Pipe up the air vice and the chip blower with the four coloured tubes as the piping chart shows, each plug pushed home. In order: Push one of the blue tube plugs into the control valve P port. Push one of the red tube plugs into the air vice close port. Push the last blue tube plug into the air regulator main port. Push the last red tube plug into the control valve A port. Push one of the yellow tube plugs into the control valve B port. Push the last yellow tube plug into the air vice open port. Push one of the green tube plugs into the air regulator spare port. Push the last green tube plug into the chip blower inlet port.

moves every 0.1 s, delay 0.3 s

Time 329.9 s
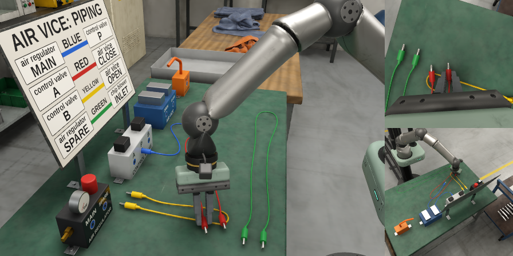C530 R509639384505596471401500484012e577535431

R500469506500502500500
R500463522500509500500
R499468538499517500500
R498478552498523500500
R498491558499525500500
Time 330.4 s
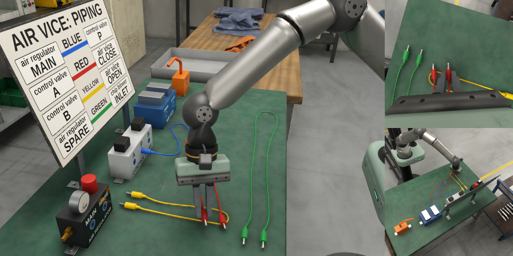C530 R509632385504596471401500485012e579531432

R498498560499526500500
R498499560499526500500
R498500561499526500500e512491514
R498501561499526500500e511493512
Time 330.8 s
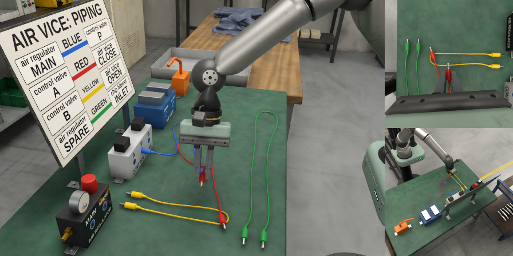C530 R508622406494595470402500518012e589522441

R498500562500526501500
R498500562500526501500
R498499562499527501500
R498500562499527501500
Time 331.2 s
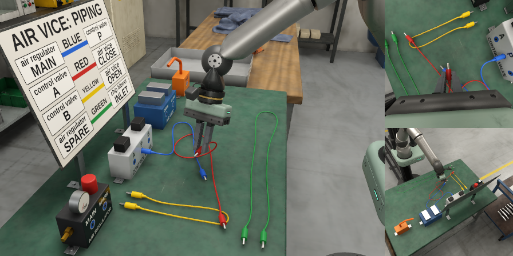C530 R507622434482595473417500556012e594518448

R498501562500526501500
R498501562500527501500
R498500563500527501500
R498500562500527501500
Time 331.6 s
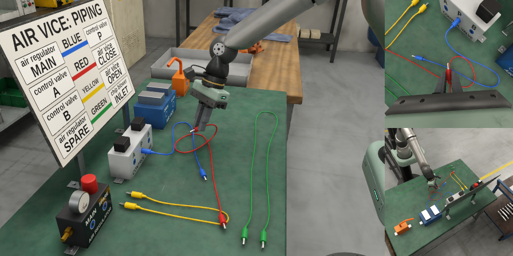C530 R507622462471594481447500585012e597517454

R497502563501527501500
R495504561501526502500
R489512551501522502500
R484520538501517501500
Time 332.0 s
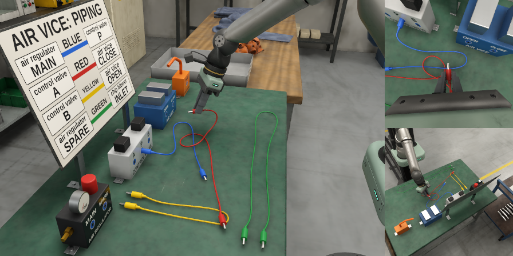C530 R506622490465593495486500599012e596520459

R481520521500510500500
R482515508500504500500
R488507503
R493502501
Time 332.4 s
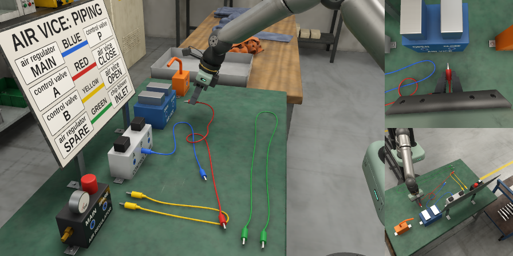C530 R501627513463593508520499598012e588528464

hold
hold
hold
hold
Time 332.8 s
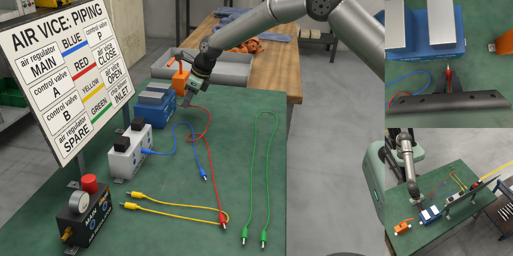C530 R496631515464593509524499597012e583534465

R495500501
R490500501
R489500501
R491500501
R495500502
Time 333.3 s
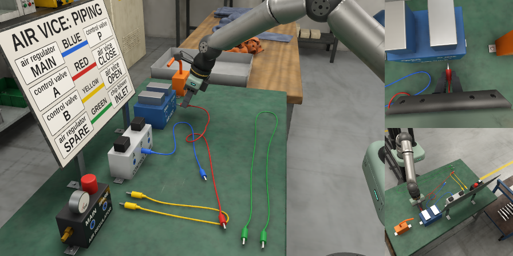C530 R495631515464593509523500597012e583535465

R497500500500500501500
R497500500
hold
hold
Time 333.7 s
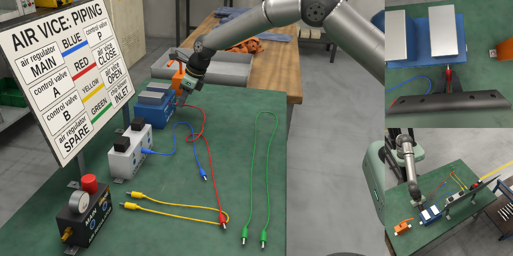C530 R491631516464593509524499597012e580538465

R492500501e496505498
R486501503500500502500e493509499
R481501504501500504500
R478501505
R477501505
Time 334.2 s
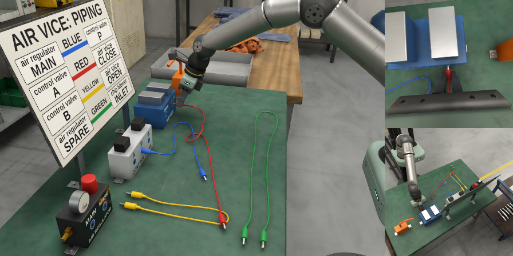C530 R490631516464593509524500597012e580538465

R481500504502500505500
R488500503502500505500
R495500501
R499500500501500503500
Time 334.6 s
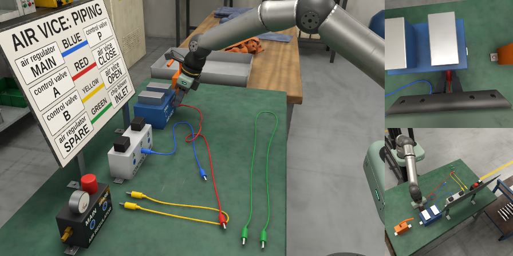C530 R488631517465593508524500597012e577542466

R501499499
R502499499500500501500
hold
hold
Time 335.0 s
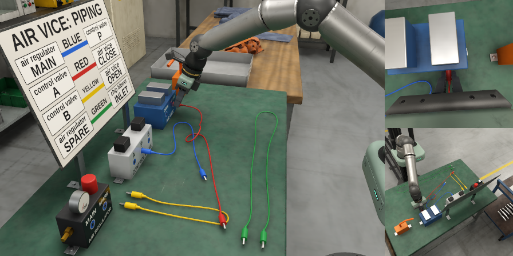C530 R488631517464593509524500597012e578540465

R500499500500500500500
hold
hold
hold
R500500500
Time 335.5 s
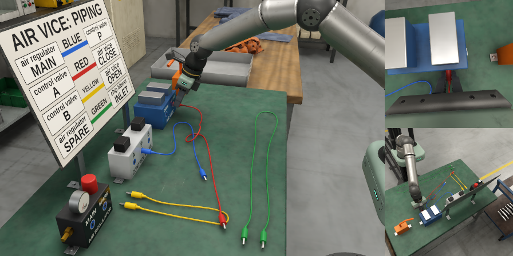C530 R488631517464593509524500597012e578540465

hold
hold
hold
R500500500500500500516
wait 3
R501497499
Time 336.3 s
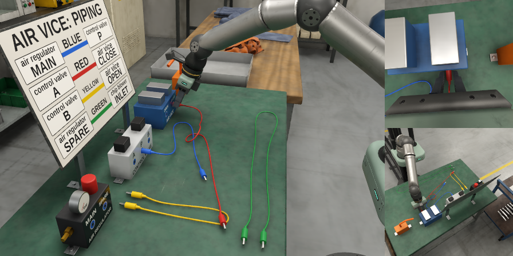C530 R488631517464593509524500597028e578540465

R505484497
R509472491500496500500
R513470477500485500500
R515476464500474500500
R514484457500468500500
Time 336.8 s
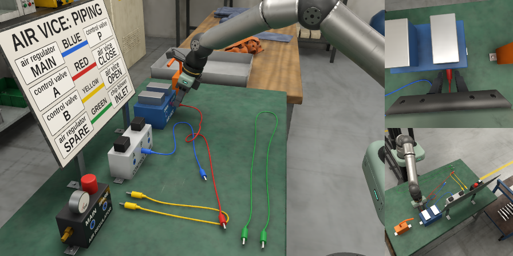C530 R489628516464593509524500597028e580538464

R511493453500466500500
R509500452499465500500
R509501452499465500500
R509502452500466500500
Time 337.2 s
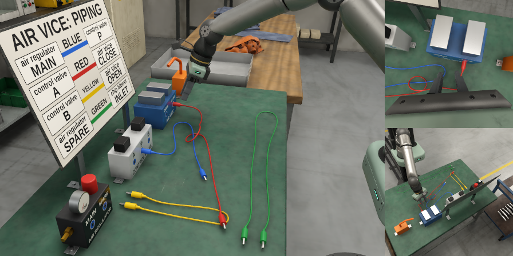C530 R495617502462593497489499599028e589526464

R509502451500466499500
R509501452500466499500
R509502452499466500500
R509502452499465500500
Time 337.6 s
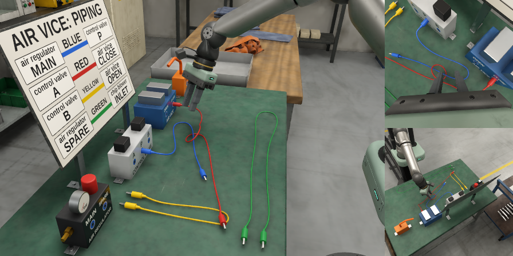C530 R499618480469593478440499580028e593523465

R509502452500465500500e490505490
R509503452500466500500
R508505452500467500500
R508510457500470499500
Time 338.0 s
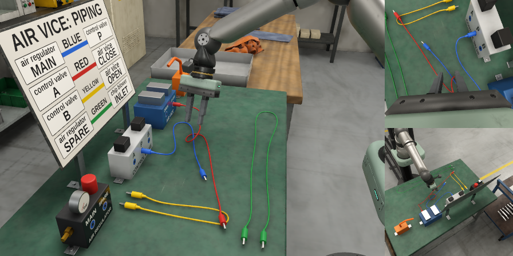C530 R504618459486593465407500537028e592524464

R507514463500475499500
R504515477500486500500
R503514489499495500500
R502509496
